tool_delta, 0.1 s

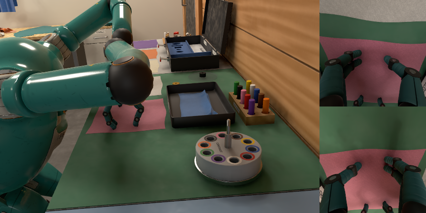R -142 417 837, -2 100 1, -100 -2 -1, 51, tips 0 -35 145, 12 34 147, -12 33 146. L -146 417 1015, -1 100 0, 100 1 1, 51, tips 0 35 145, 12 -33 147, -12 -33 146. Base. Camera 433, -3 40 92, 100 7 0

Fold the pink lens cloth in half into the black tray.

R500500503499500500479t500514497i500489498m500490498 L500500503500500500473t500484497i500513498m500512498 B500500500
